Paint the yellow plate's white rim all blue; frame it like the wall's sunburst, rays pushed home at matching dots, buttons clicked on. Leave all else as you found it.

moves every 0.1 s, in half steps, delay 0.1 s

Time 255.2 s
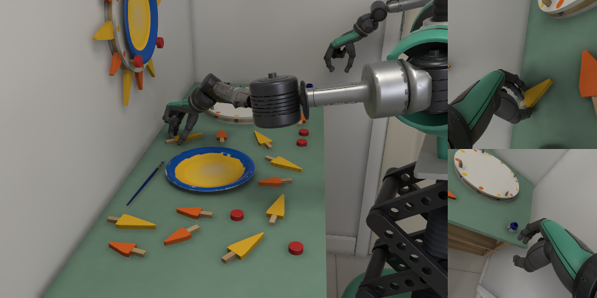C527 R595624639500600500407500537034t515522624i524572626m507571625r490540566l479539560e697556607 L462645556458590487548510413029t515480624i524429626m506445626r490460566l479461560e523583464

Lt501489498i499504499m500503497r500500497l500500497
Lt501488498i499506499m500505498
Lt501491498i500505499r500500497
Lt501491498r500500497l501499498
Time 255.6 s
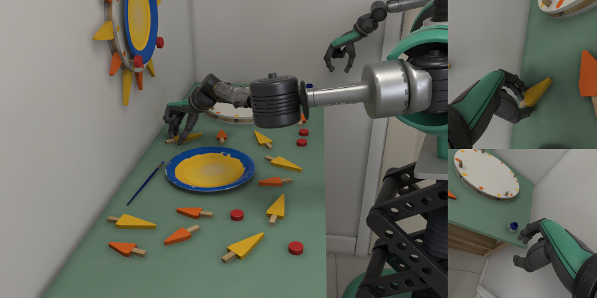C527 R595624639500600500407500537034t515522624i524572626m507571625r490540566l479539560e697556607 L462645556458590487548510413026t515478624i523430625m507445625r490460564l479460557e523583464

Lt501489498i500505499l501499498
Lt501488498i499506499m499506497r500500497l501499498
Lt501487498l500500498
Lr500499497l500500498
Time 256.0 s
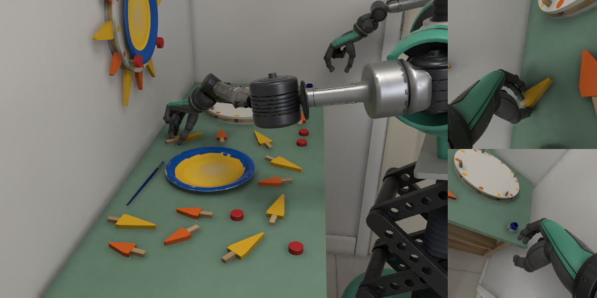C527 R595624639500600500407500537034t515522624i524572626m507571625r490540566l479539560e697556607 L462645556458590487548510413026t515479624i524430625m507445625r490460561l479460555e523583464

L508500498t500491498i500504499m499504498l500500498
L522500496t501490498i500505499m500505498r500499498l500499498
L532500493t500491498i500504499r500499498
L537500493
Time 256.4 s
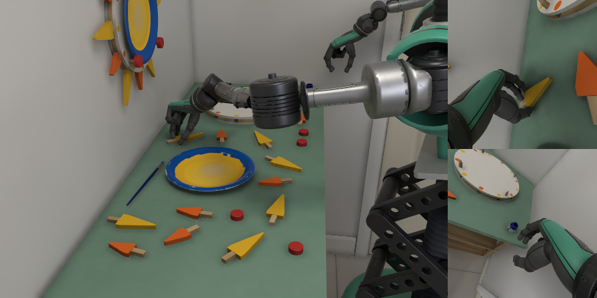C527 R595624639500600500407500537034t515522624i524572626m507571625r490540566l479539560e697556607 L464645556458590487548510413026t515478624i524430625m506445625r490459558l479459552e523583463

L528500493t501490499i499505499r499499499l500499499
L514500497t501488498i499506499r499499499
Lt501487498m499506497
Lt500491498i499505499m499505498
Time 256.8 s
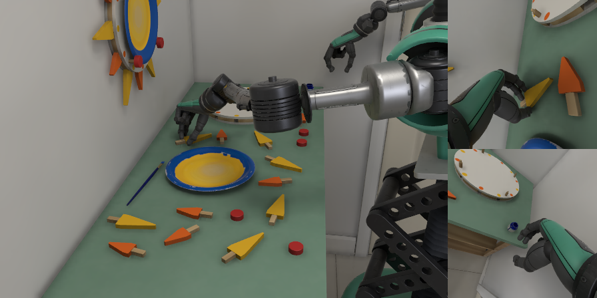C527 R596624639500600500407500537034t515522624i524572626m507571625r490540566l479539560e697556607 L469645555458590487548510413026t515478624i524430625m507445625r490458556l478458551e523584459

hold
Lt500493499i500503499m500504498
Lt500497500i500501500m500501500
Lt501500500i500499500m500499500
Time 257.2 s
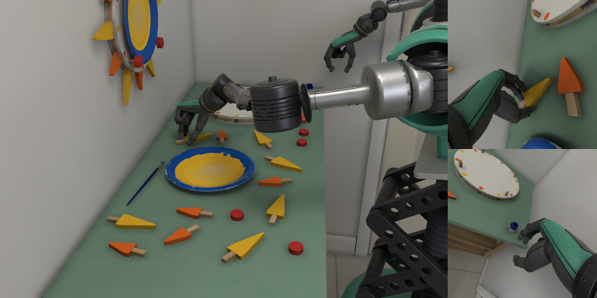C527 R595624639500600500407500537034t515522624i524572626m507571625r490540566l479539560e697556607 L469645555458590487548510413026t515479624i524430625m506445625r490457556l478458551e523584460

Lt500501500i500499500m500498500
Lt500502500i500498500m500497500
Lt500502500i500498500m500497500
Lt500506500i500494500m500493500r500501501l500501501
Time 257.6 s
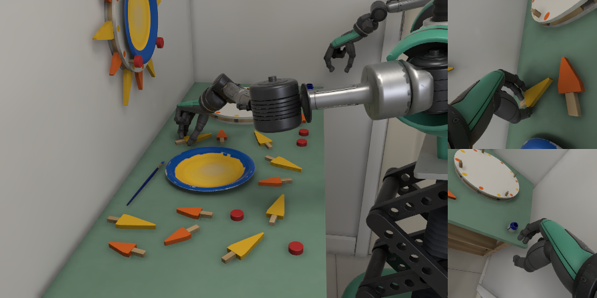C527 R595624639500600500407500537034t515522624i524572626m507571625r490540566l479539560e697556607 L469645555458590487548510413029t515480625i524428625m506443625r490457556l478458551e523584460

Lt500512500i500490500m500482500r500503503l500500503
Lt501516499i500489500m500477500r500502506l500501504
Lt501514499i500494500r500501504l501502506
Lt502510499i500499500r500500503l501502503
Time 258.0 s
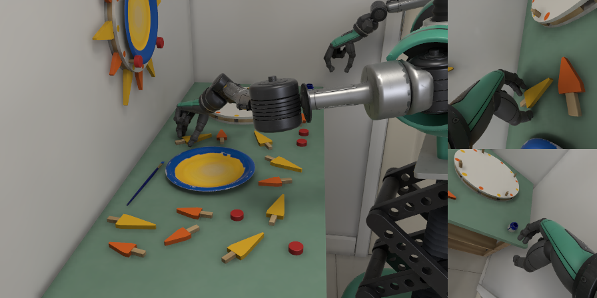C527 R595624639500600500407500537034t515522624i524572626m507571625r490540566l479539560e697556607 L469645555458590487548510413051t514489624i524419626m506427626r490460559l478458554e523584460

Lr500500502l500501502
Lr500500502l500500502
Lt501501500r500500502
Lt501499501r500500502
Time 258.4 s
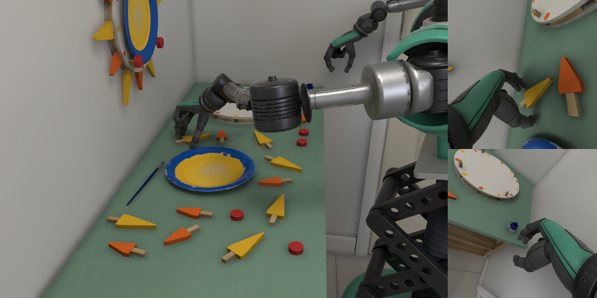C527 R595624639500600500407500537034t515522624i524572626m507571625r490540566l479539560e697556607 L469645555458590487548510413064t515497624i524418626m506418625r490460563l478460557e523584460

Lt501498501r500500502
Lt501497501r500500502l501501501
Lt501497500
L500500500t502496500
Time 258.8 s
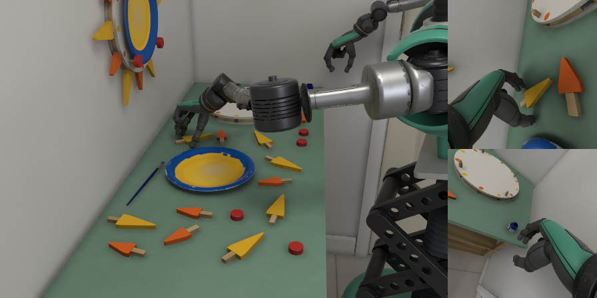C527 R596624639500600500407500537034t515522624i524572626m507571625r490540566l479539560e697556607 L469645555458590487548510413063t515496624i524418626m506418625r490460565l478460559e523584460

Lt502496500
Lt502496500
Lt501496500
Lt501496500
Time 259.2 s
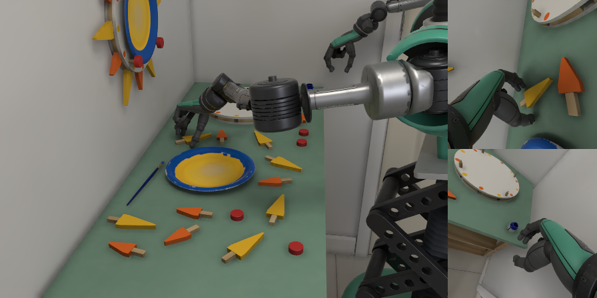C527 R595624639500600500407500537034t515522624i524572626m507571625r490540566l479539560e697556607 L469645555458590487548510413061t515494624i524418626m506418625r490460566l479461560e523584460

hold
hold
hold
L500496500t500495500i500502500m500502500
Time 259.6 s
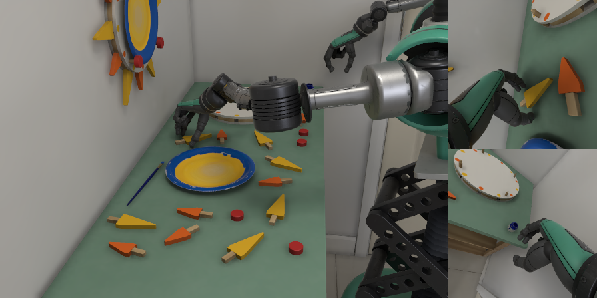C527 R595624639500600500407500537034t515522624i524572626m507571625r490540566l479539560e697556607 L469645555458590487548510413058t515491624i524418626m506418625r490460566l479461560e523584460

L500484500t500496500i500501500m500501500
L499470498t500492500i500504500m500504500r500499499l500500498
L503460492502496499500t500489499i499506499m500506499r500500497l501500497
L507458483501492497500t500499500i500501500m500501500r500500501l500500501e497476484
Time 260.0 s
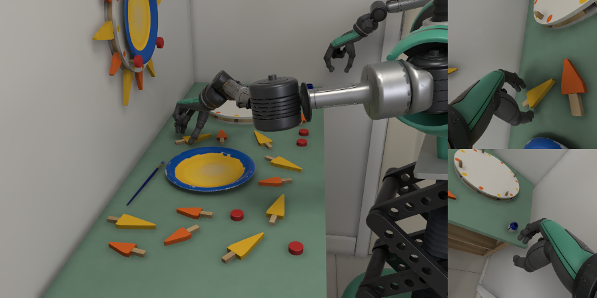C527 R595624639500600500407500537034t515522624i524572626m507571625r490540566l479539560e697556607 L469642555458590487548510413052t515487624i524420626m506420625r490460566l479461559e523582459

L516460463502480495500m500498500l500500501e498476472
L522462445505468491500r500500502e500480460
L527462433506462490500e503484452
L529462428506460490500e506484448
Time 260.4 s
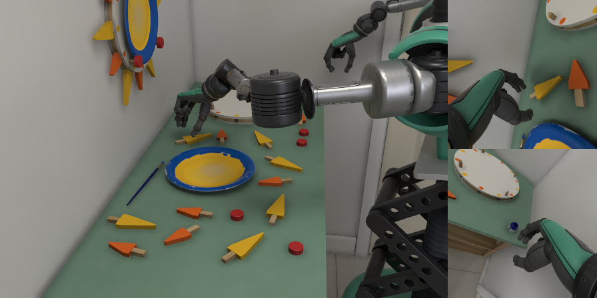C527 R595624639500600500407500537034t515522624i524572626m507571625r490540566l479539560e697556607 L472635548463591484559510420049t515485624i524421626m506420625r490460566l479461559e522578453

L530462425509458491500e507486450
L530462425509458491500
L530464425509458491500
L530462425507460492500
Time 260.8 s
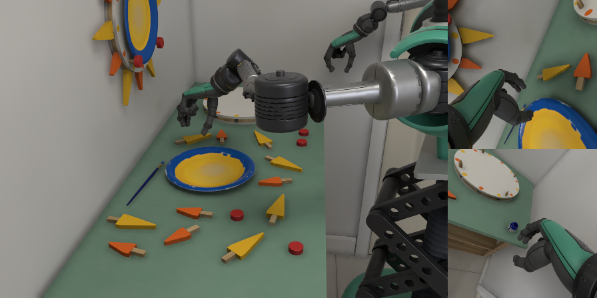C527 R595624639500600500407500537034t515522624i524572626m507571625r490540566l479539560e697556607 L478627533473594481579510440051t515486624i524421626m506420625r490460566l479461559e524576443

L530464425508458494500
L528464426510458493500
L522470427511458495500
L514474429511458495500
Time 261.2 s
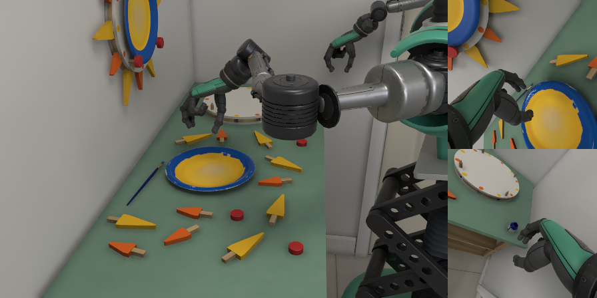C527 R595624639500600500407500537034t515522624i524572626m507571625r490540566l479539560e697556607 L485620519483597481593510465051t515486624i524421626m506420625r490460566l479461559e527574433

L505482428512458497500e519490457
L497486430512458497500
L487494433510460497500
L482498435510460497500
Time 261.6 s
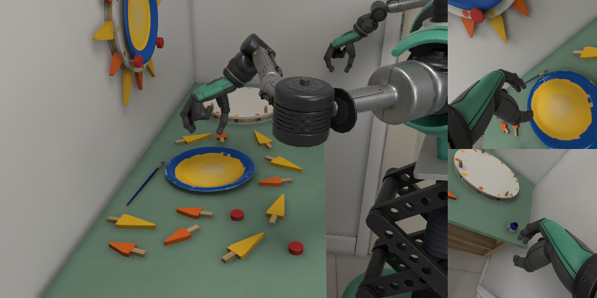C527 R595624639500600500407500537034t515522624i524572626m507571625r490540566l479539560e697556607 L486616505490599486599509494051t515486624i524421626m506420625r490460566l479461559e530572424

L472506438511460499500
L464510440512458501500
L455516440511460504500
L449520442511460504500
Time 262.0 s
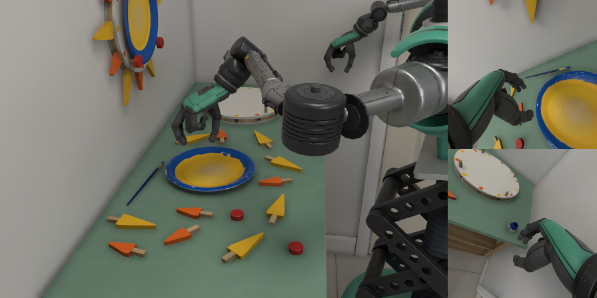C527 R595624639500600500407500537034t515522624i524572626m507571625r490540566l479539560e697556607 L481617492494599492597508523051t515486624i524421626m506420625r490460566l479461559e533574419

L441526444511460504500
L438528446511460504500e500504500
L438530446510460506500e496502506
L438528446511458508500
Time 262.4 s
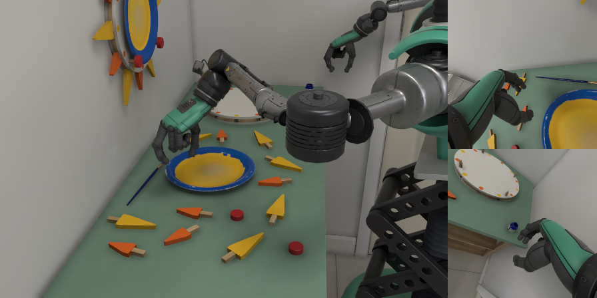C527 R595624639500600500407500537034t515522624i524572626m507571625r490540566l479539560e697556607 L470622481493600498587507549051t515486624i524421626m506420625r490460566l479461559e534575418

L438530446509458509500
L438530446509460509500
L439530448509460509500
L440530449507460510500
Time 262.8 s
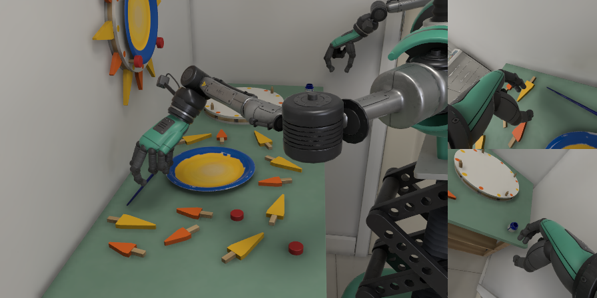C527 R596624639500600500407500537034t515522624i524572626m507571625r490540566l479539560e697556607 L457628470488599502569507572051t515486624i524421626m506420625r490460566l479461559e533577420

L446526453506464508500
L456522459504472507500
L469514473504480507500
L481508485503488505500
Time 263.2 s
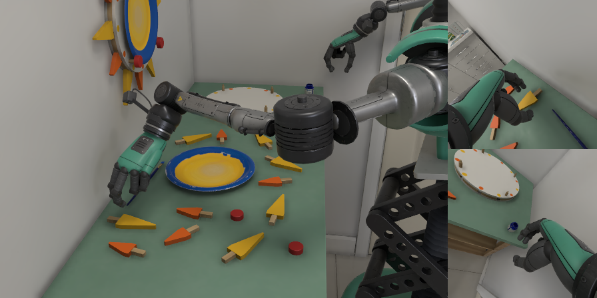C527 R595624639500600500407500537034t515522624i524572626m507571625r490540566l479539560e697556607 L446633461483598503549506587051t515486624i524421626m506420625r490460566l479461559e531580425

L492502493501494502500
hold
L500500500
hold
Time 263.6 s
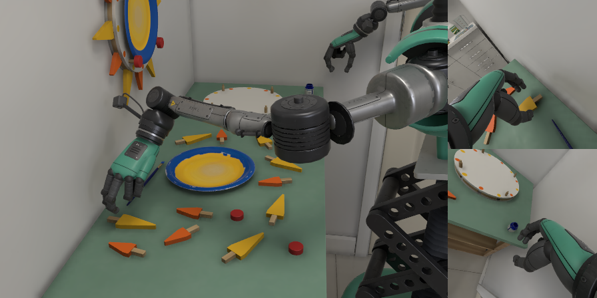C527 R595624639500600500407500537034t515522624i524572626m507571625r490540566l479539560e697556607 L443634459480598503543506590051t515486624i524421626m506420625r490460566l479461559e530581426

hold
L495518498
L491536495e497504508
L491544495
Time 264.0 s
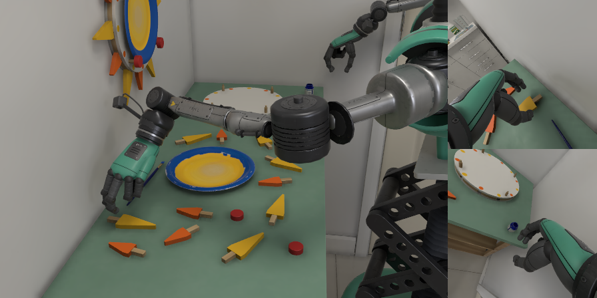C527 R595624639500600500407500537034t515522624i524572626m507571625r490540566l479539560e697556607 L443635459480598503543506590051t515486624i524421626m506420625r490460566l479461559e530581427

L494536496
L497530499
L499526498
L500516500
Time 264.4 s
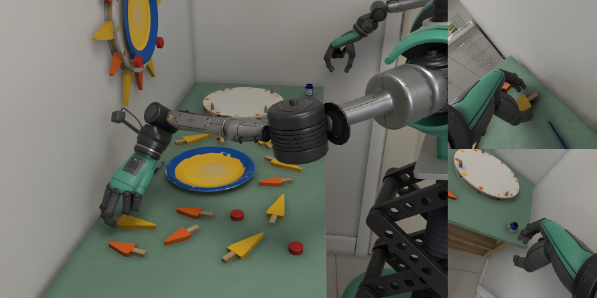C527 R595624639500600500407500537034t515522624i524572626m507571625r490540566l479539560e697556607 L441644458480598503543506590051t515486624i524421626m506420625r490460566l479461559e529583428

hold
hold
L502500499500502500500t500494500i500505500m500505500
hold
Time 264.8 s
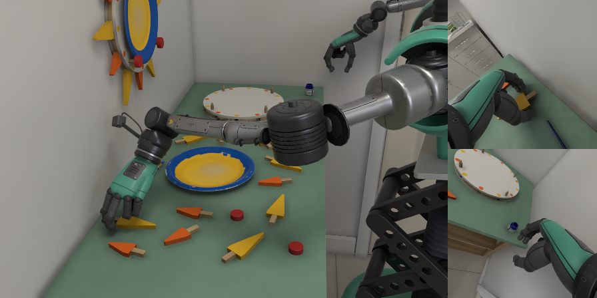C527 R595624639500600500407500537034t515522624i524572626m507571625r490540566l479539560e697556607 L441646458480598503543506590050t515486624i524421626m506420625r490460566l479461559e529583429

Li500506500m500505500
Lt500496500i500506500m500505500
Lt500497500i500506500m500505500
Lt500497500i500506500m500505500
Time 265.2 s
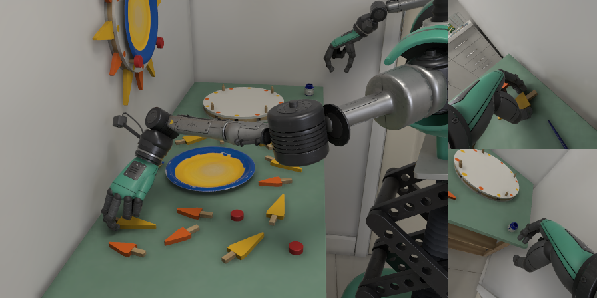C527 R595624639500600500407500537034t515522624i524572626m507571625r490540566l479539560e697556607 L441646458480598503544506590039t515480624i524427626m506426625r490460566l479461559e529583428

Lt499496500i500506500m500505500
Lt499501500i500506500m499500500
Li500506500m500499500
Li500506500
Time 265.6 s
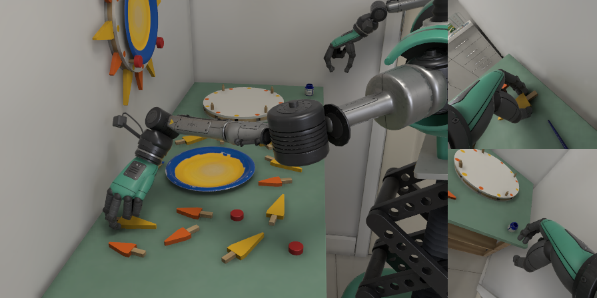C527 R595624639500600500407500537034t515522624i524572626m507571625r490540566l479539560e697556607 L441646458480598503544506590032t515479625i524435626m506429626r490460566l479461559e529583428

Li500506500
Li500506500
Li500507500
Lt500495499i499502499m500502499
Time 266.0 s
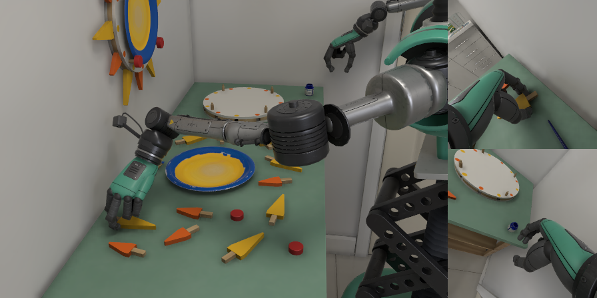C527 R595624639500600500407500537034t515522624i524572626m507571625r490540566l479539560e697556607 L441646458480598503544506590031t515480624i524441626m506428626r490460566l479461559e529583428

Lt501490499i499503498m500504499r500499498l500500499
Lt502485497i499504497m500506498r500500497l501500497
Lt502487498i499505498
Li499507498m500506499r500500497l501499497
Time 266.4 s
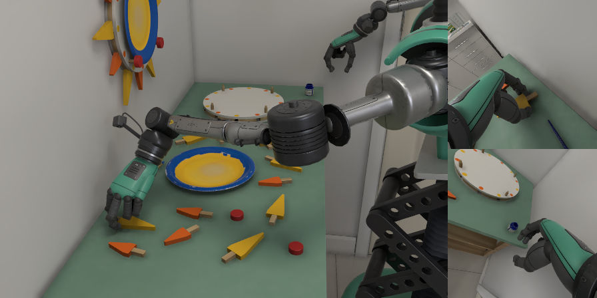C527 R595624639500600500407500537034t515522624i524572626m507571625r490540566l479539560e697556607 L441646458480598503544506590028t515478624i524442626m506430625r490459565l478461558e529583428

Lr500500497l501499497
hold
Lr500500497l500500498
hold
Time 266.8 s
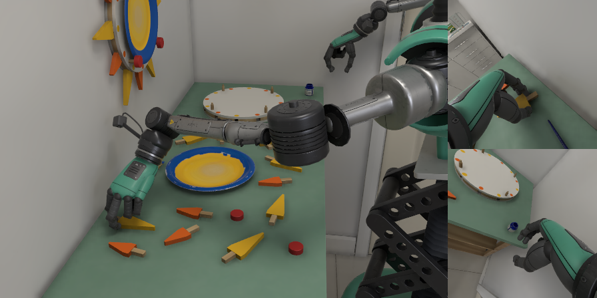C527 R595624639500600500407500537034t515522624i524572626m507571625r490540566l479539560e697556607 L441646458480598503544506590027t515478624i524442626m507430625r490460561l479460555e529583428

Lt501488498r500499497l500500498
hold
L504500503500494500500
L514500511500486500500m499506498r500499498l500499499
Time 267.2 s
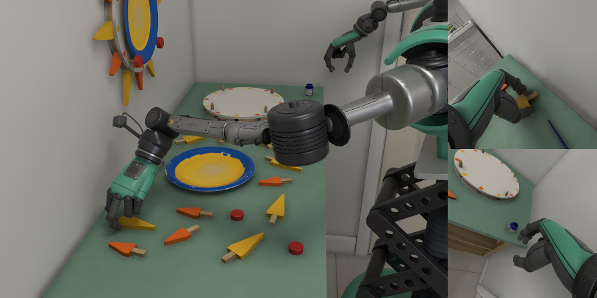C527 R595624639500600500407500537034t515522624i524572626m507571625r490540566l479539560e697556607 L441646458480598503544506590027t515478624i524442626m507430625r490459558l479460552e529583428

L525500519500478500500
L533500526500470500500
L536500529500466500500r499499499l500499499
L536500529500464500500
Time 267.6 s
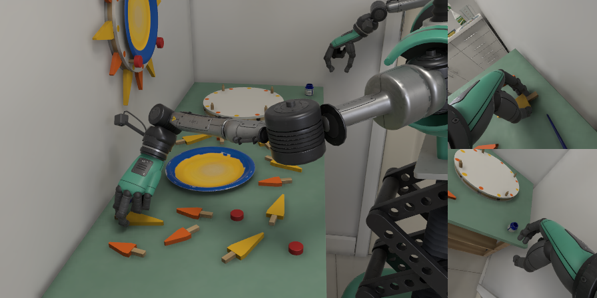C527 R595624639500600500407500537034t515522624i524572626m507571625r490540566l479539560e697556607 L445645461480598500531506595027t515478624i524442626m506430625r490458556l478459551e528584431

L536500527500464500500
L536500529500464500500
L537500526499466498500
L535500525499468498500e493502530
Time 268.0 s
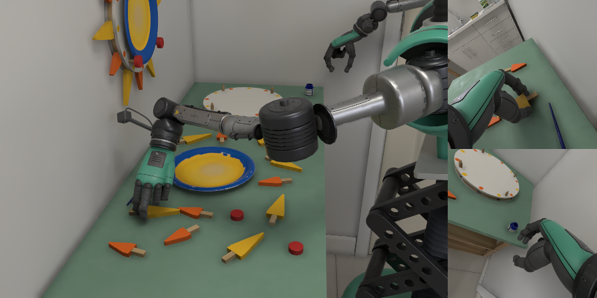C527 R595624639500600500407500537034t515522624i524572626m507571625r490540566l479539560e697556607 L453645467480598495507506600027t515478624i524443626m506430625r490458556l478458551e526586438

L528500522501472497500e493500526
L521500516502480499500e495500518
L513500509500488500500
hold
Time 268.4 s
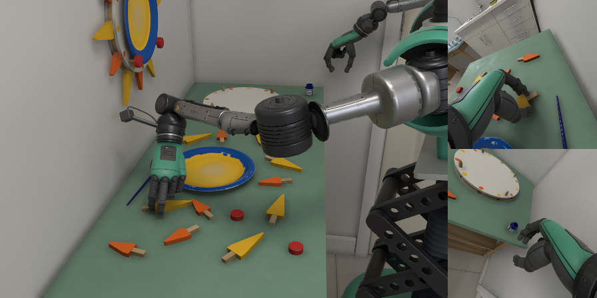C527 R595624639500600500407500537034t515522624i524572626m507571625r490540566l479539560e697556607 L459645471482598492488506599027t515478624i524443626m506430625r490458556l478458551e525587442

hold
hold
Lt501490499i499504499m500504499r500499500
Lt500497500i500501500m500501500r500499500
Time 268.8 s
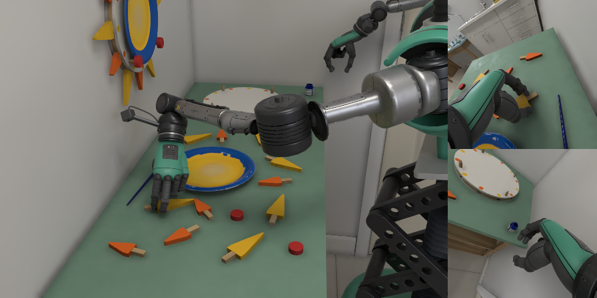C527 R595624639500600500407500537034t515522624i524572626m507571625r490540566l479539560e697556607 L460645471482598491485506599027t515478624i524443626m506430625r490458556l478458551e525587443

Lt500501500i500499500m500499500r500501500
Lt500501500i500499500m500499500r500501500
Lt500502500i500498500m500498500
Lt500502500i500497500m500497500
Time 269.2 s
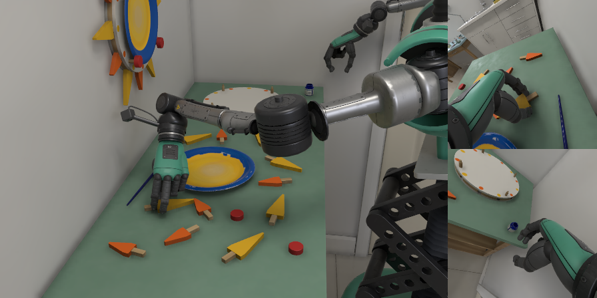C527 R595624639500600500407500537034t515522624i524572626m507571625r490540566l479539560e697556607 L460645471482598491486506599030t515480625i524441626m506429626r490458556l478458551e525587443

Lt500506500i500492500m500494500r500500501l500501501
Lt500512499i500483499m500490499r500502503
Lt500515499i500480500m500490500r500501506l500501504
Lt500513499m500494500r500501504l501501503
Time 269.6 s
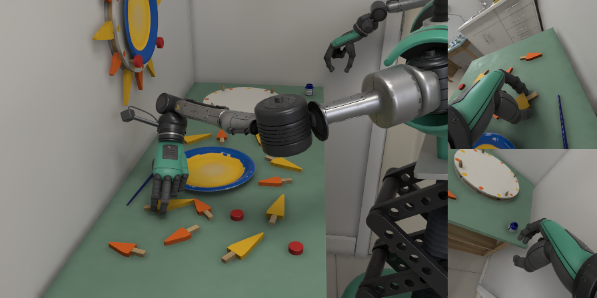C527 R595624639500600500407500537034t515522624i524572626m507571625r490540566l479539560e697556607 L460645471482598491486506599041t515484625i524433626m506423625r490459557l478459551e525587443

Lt501509499m500499500r500500503l501501506
Li499498500r500500502
Lt501500500r500500502l500501504
Lt500494501r500500502l500500502
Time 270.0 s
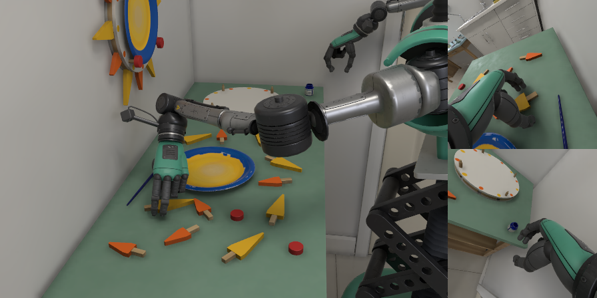C527 R595624639500600500407500537034t515522624i524572626m507571625r490540566l479539560e697556607 L460645471482598491486506599065t515498623i524419626m506418625r490460562l479461557e525587443

Lt499491501r500500502
Lt499491501r500500502l501500501
Lt499493500r500500502
Lt500495500
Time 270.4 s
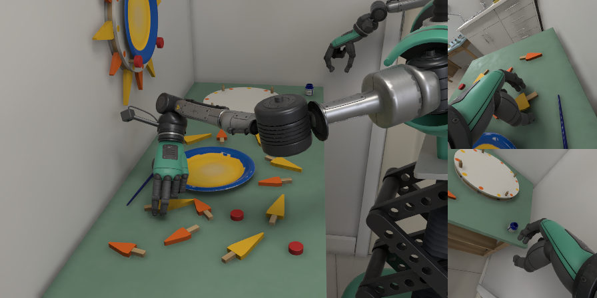C527 R595624639500600500407500537034t515522624i524572626m507571625r490540566l479539560e697556607 L460645471482598491486506599058t515491624i523419626m506418625r490460564l478461559e525587443

hold
Lt500498500
L500496500t500497500i500502500m500502500
L500484500t500496500
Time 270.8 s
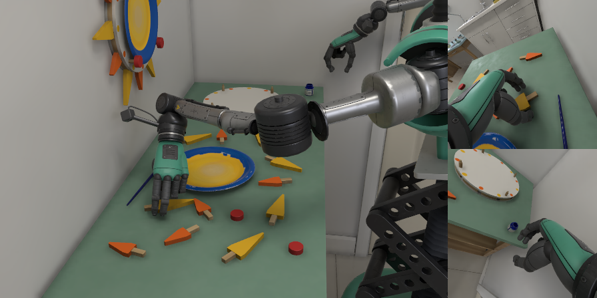C527 R595624639500600500407500537034t515522624i524572626m507571625r490540566l479539560e697556607 L460645471482598491486506599054t515487624i523419626m506418625r490460566l479461560e525587443

L499470498t500492499i500504499m500504499r500500497l500500498
L500462496502504499500t501489499i500506499m500506499l501500497
L502464490502510499500t500499500i500504500m500504500r500500501l500500501
L502474481501524497500t500499500m500501500r500500502l500500501
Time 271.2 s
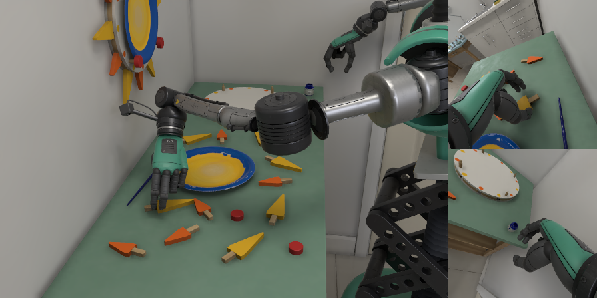C527 R595624639500600500407500537034t515522624i524572626m507571625r490540566l479539560e697556607 L459641471482598492486506599042t515480624i523423625m506422624r490460564l479461558e525585442

L503482474501534497500t499505501m500500501
L502488468501540497500r500500501
L504488467501542497500
L504490467500542496500t500501500l500500501
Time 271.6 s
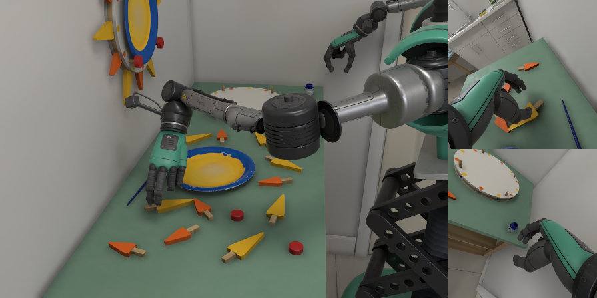C527 R595624639500600500407500537034t515522624i524572626m507571625r490540566l479539560e697556607 L460637467482598496507505600042t515481624i523425626m506424625r490460566l479461559e528582432

L502490468500542496500
L502490468501542497500
L502488468501542497500
L503488465498542496500
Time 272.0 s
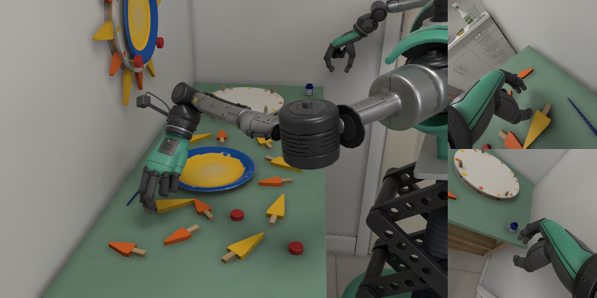C527 R595624639500600500407500537034t515522624i524572626m507571625r490540566l479539560e697556607 L460635460484599501536505593043t515482624i523425626m506424625r490460566l478461560e534580419

L501488466498542496500
L503490465498542496500
L504490467501542497500
L504490467499542498500
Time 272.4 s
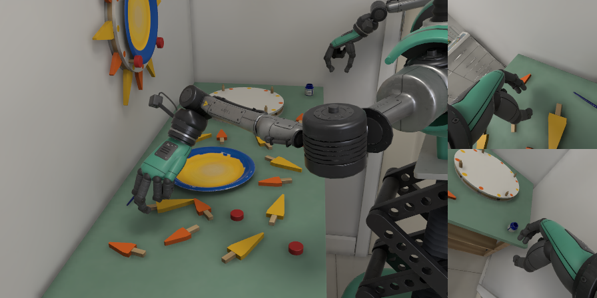C527 R595624639500600500407500537034t515522624i524572626m507571625r490540566l479539560e697556607 L461633454488599504562504579043t515482624i523425626m506424625r490460566l478461560e541578409

L504488467498542496500
L505490469498542496500
L506492471498542496500
L506494475499542498500
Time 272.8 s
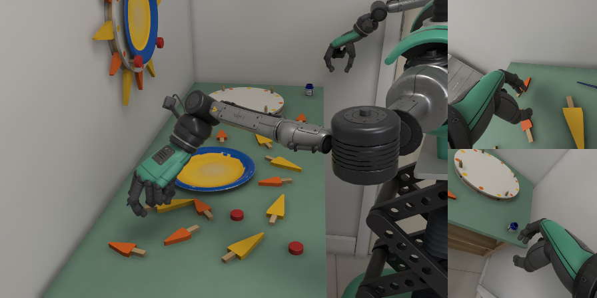C527 R595624639500600500407500537034t515522624i524572626m507571625r490540566l479539560e697556607 L462631447492599506582503557043t515482624i523425626m506424625r490460566l478461560e550576401

L506494477497542499500
L509496478496542497500
L510498480496542497500
L510500484498542496500
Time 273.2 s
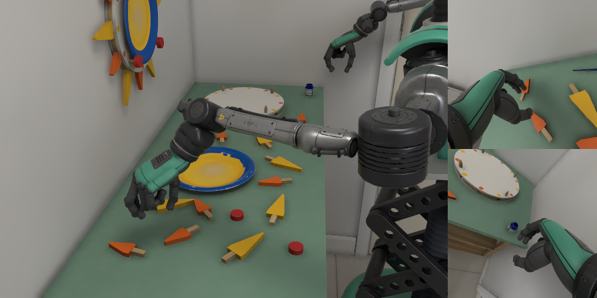C527 R595624639500600500407500537034t515522624i524572626m507571625r490540566l479539560e697556607 L463630443495600506595502531043t515482624i523425626m506424625r490460566l478461560e558574395

L509500487497542499500
L511502490497542499500e524500486
L513502491497542499500e521504488
L514504493497542499500
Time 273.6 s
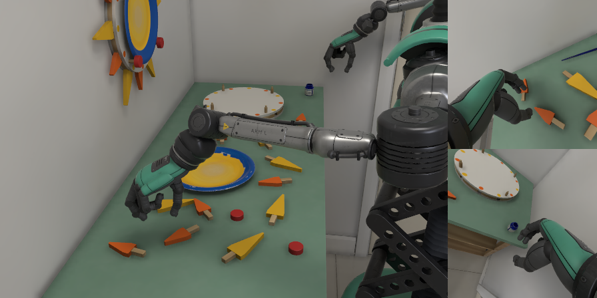C527 R595624639500600500407500537034t515522624i524572626m507571625r490540566l479539560e697556607 L465630440498600505600501502043t515482624i523425626m506424625r490460566l478461560e563573392

L513504496496542500500
L517510498496542500500
L516508501497542499500
L517510503497542499500
